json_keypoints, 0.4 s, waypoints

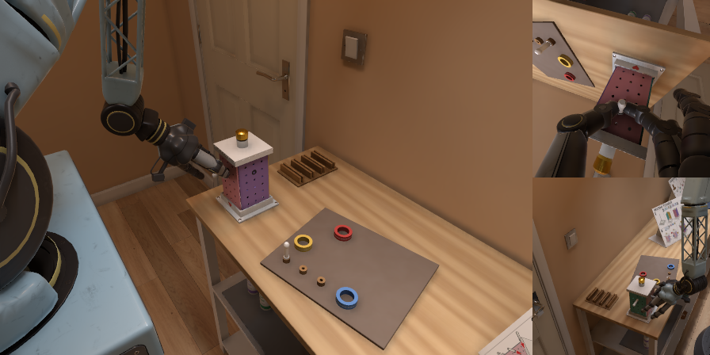R 492 398 961, 66 -20 -73, -4 96 -29, 4, tips 0 -15 175, 30 94 176, 0 12 177, -30 94 176. Base. Camera 158 -308 1474, 46 68 -57, 81 -58 -3
{"arm": {"points": [412.9, 421.9, 1048.7, 492.1, 387.0, 964.8, 491.3, 409.7, 957.9], "thumb": [0.0, -14.7, 175.0], "index": [30.3, 94.3, 176.3], "middle": [0.0, 12.4, 177.2], "ring": [-30.3, 94.2, 175.9]}, "base": [0.0, 0.0, 0.000]}

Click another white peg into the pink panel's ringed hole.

{"arm": {"points": [414.0, 421.9, 1049.0, 493.3, 385.8, 965.5, 492.4, 410.5, 958.0], "thumb": [0.0, -16.1, 175.2], "middle": [0.0, 13.4, 177.3]}, "base": [0.0, 0.1, 0.000]}
